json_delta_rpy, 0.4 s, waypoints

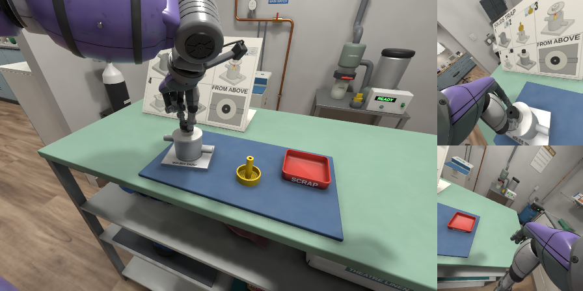R 388 -161 217, 0 0 -100, 91 -42 0, 96, tips 15 -12 123, 21 106 124, 4 106 125, -13 107 122. L 556 259 115, 1 0 -100, -54 -84 0, 15, tips 14 -26 124, 15 -67 125, 7 -45 63, -10 -43 56. Head 22 34. Camera 205 33 325, 77 31 -56, 38 -93 0

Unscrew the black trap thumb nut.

{"right": {"position": {"x": 0.0, "y": 0.3, "z": 0.0}}, "left": {"position": {"x": 0.2, "y": 0.2, "z": 0.0}, "rotation": {"roll": 0.2, "pitch": 0.4, "yaw": -23.8}, "grip": 0.18, "thumb": {"thumb_x": 0.1, "thumb_y": 2.2, "thumb_z": 0.3}, "index": {"index_x": -0.2, "index_y": -2.7, "index_z": 0.2}, "middle": {"middle_x": 0.0, "middle_y": 0.6, "middle_z": 1.1}, "ring": {"ring_x": 0.0, "ring_y": 1.0, "ring_z": 0.0}}}
